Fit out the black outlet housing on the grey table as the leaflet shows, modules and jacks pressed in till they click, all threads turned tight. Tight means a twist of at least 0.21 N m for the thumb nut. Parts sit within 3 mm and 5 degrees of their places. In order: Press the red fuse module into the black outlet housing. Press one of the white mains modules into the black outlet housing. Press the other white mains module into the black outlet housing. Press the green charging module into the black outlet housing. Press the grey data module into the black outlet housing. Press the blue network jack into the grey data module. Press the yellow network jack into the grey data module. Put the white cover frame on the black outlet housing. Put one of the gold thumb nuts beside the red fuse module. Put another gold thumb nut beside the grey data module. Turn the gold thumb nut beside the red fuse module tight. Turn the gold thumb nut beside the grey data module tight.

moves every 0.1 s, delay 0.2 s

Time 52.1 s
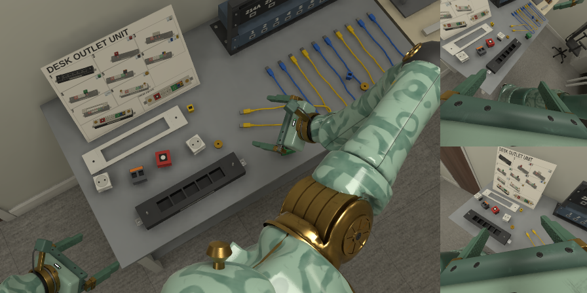C570 R522770363431562538533480592110e582667342 L427772284555567549579476444110e403720187

hold
B500498498
B500493493
B500485486
B499477478
B499471472
B499466467
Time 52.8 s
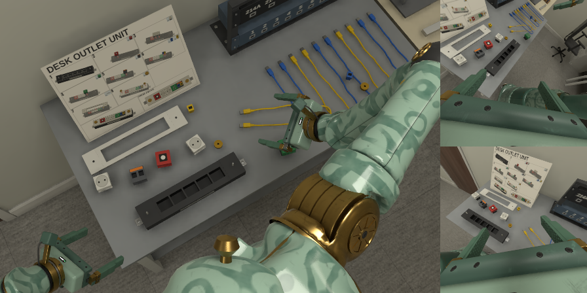C570 R530770366433562541536479591110e590667343 L432772291557567547577476441110e405720195

R501500500 B499461462
B498458459
B498457458
B498456458
B498457459
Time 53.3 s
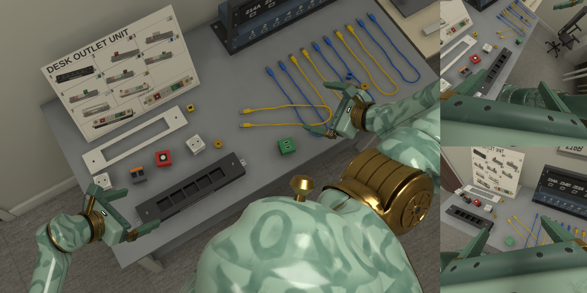C570 R563770375439562549548480585110e619667343 L456772314563567539568476431110e415720222

B498460461
B498464465
B499469471
B500476477
B500483483
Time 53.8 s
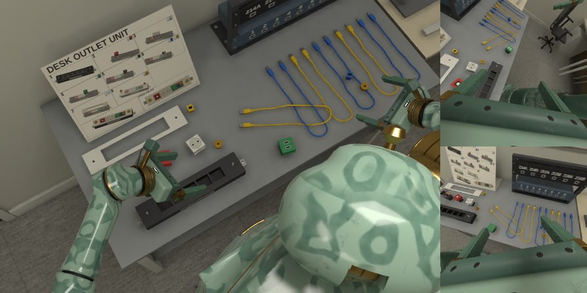C570 R597770379446562557559480578110e647667340 L482772333568567530558476422110e429720248

B500490491
hold
hold
hold
hold
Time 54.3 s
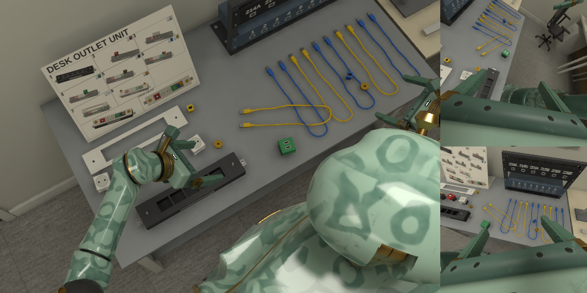C570 R604770379448562559562480576110e654667339 L488772337569567528556476421110e433720253

hold
L490492501500500501500
L477483501500500502493
L464474501501500504500
L458470501501500505495
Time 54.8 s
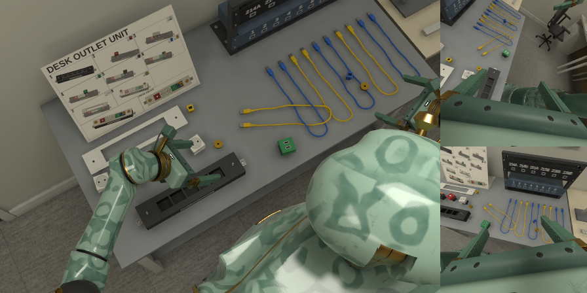C570 R604770379448562559562480576110e654667339 L484769338568568528556477421103e430718253

L455467502501501504500
L454467501501501504496
L453467500501501504500
L452468498501500504495
L451470497500500504500
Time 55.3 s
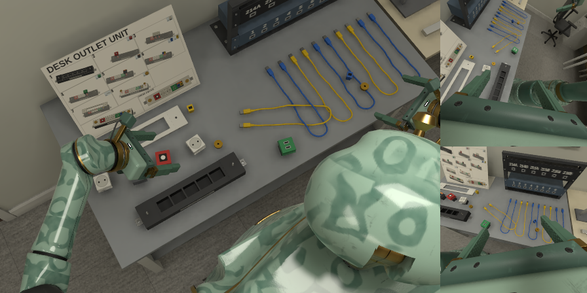C570 R604770379448562559562480576110e654667339 L460752338562573529557483420094e419705251

L451471495500501505496
L451472494501501505500
L450473492502500505496
L450474490501501504500
L450475488501501504496
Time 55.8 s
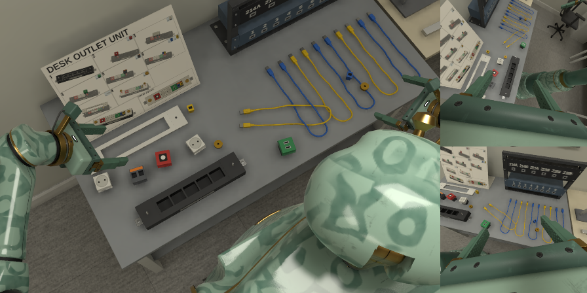C570 R604770379448562559562480576110e654667339 L434737336556577530558490419081e411692247

L450476487501501504500
L450477486501500505495
L450478485502500505500
L453480485502501505500
L463485487501501504500
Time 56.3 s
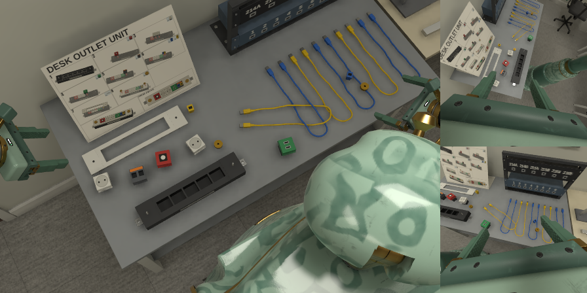C570 R604770379448562559562480576110e654667339 L404723328550580533558497418072e407681244

L476490491500501503500
L488495496500500502500
L496498499500500501497
L500500500500500500497
hold
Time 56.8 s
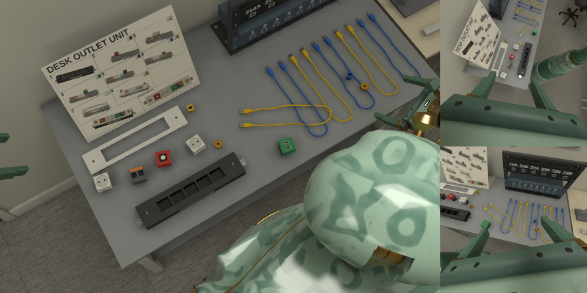C570 R604770379448562559562480576110e654667339 L395719325547582533557500418069e406677245

hold
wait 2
R498499500502498500500
R493497501504495499500
R488496502507492499500
R483494502510489499500
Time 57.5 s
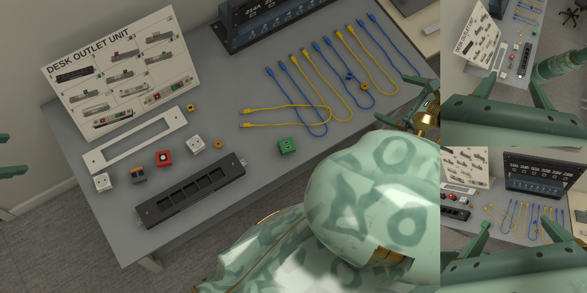C570 R603770379447561559559477577110e654667339 L395719325547582533557500418069e406677245

R478492502514486499500
R473490502518483498500
R468489500522480498500e500516495
R462486499525478497500
R456483498529476497500
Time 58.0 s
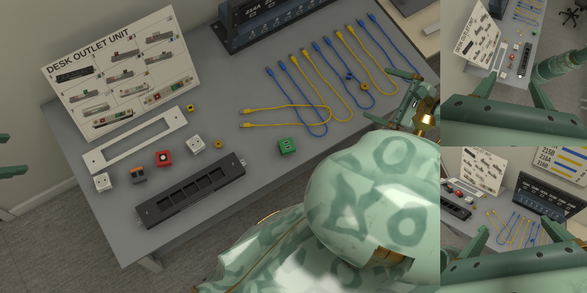C570 R590765380433546557536452580110e654674336 L395719325547582533557500418069e406677245

R452482494533475497500e495525497
R447480492538473497500e492527500
R443478488543472498500e489528502
R441476484547472499500e485529505
R439475479551473500500e481529508
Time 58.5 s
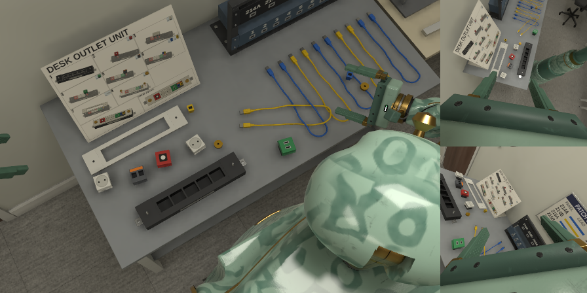C570 R564755378411518542501409541110e651687335 L395719325547582533557500418069e406677245

R438475475555473501500e477528511
R438475471558473503500e472526515
R439477468561473505500e468524518
R442480466564474508500e464520522
R445483466566475510500e461516524
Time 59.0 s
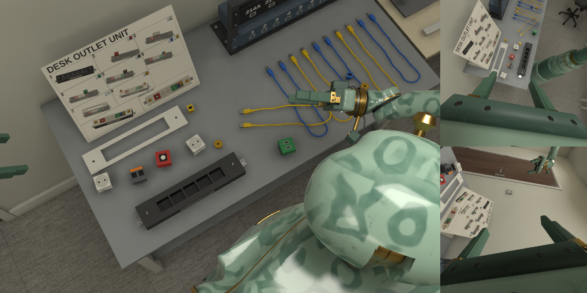C570 R528741362401492493511426434110e638701342 L395719325547582533557500418069e406677245

R449487467567475512500e458510526
R453491470567475515500e456505527
R457495474567474517500
R460499481566474518500
R463501488565474518500
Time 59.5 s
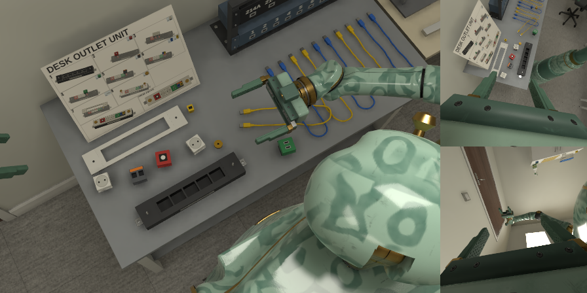C570 R505736348414503449550529418110e616706355 L395719325547582533557500418069e406677245

R466502496563474518500
R468501504561473518500
R470499511558473517500
R471497517555474515500e462474516
R472494520551475513500e465474512
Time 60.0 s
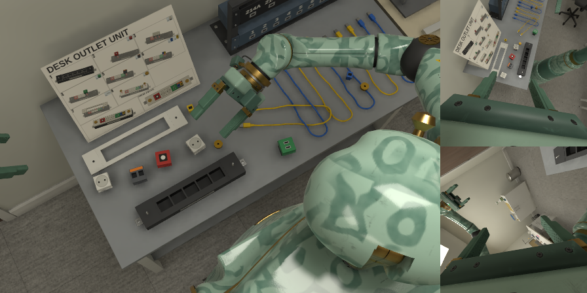C570 R487737347435547440543588522110e593697367 L395719325547582533557500418069e406677245

R474491523548476511500e468473510
R476487524544478509500e472473508
R478485524539481507500e476474506
R480484523534483506500e480476504
R483484520529486504500e483481502
